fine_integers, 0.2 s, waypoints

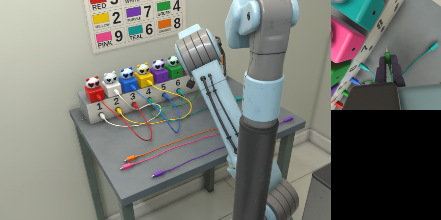R 632 -192 92, 35 -35 -87, -70 -72 0, 11. Base. Camera -337 468 666, 76 -39 -52, -48 -88 -5
63220,-19238,9179,26474,-10778,7053,1081,0,0,0

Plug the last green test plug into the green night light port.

63342,-16379,11574,27925,-7826,7576,0,18,0,0
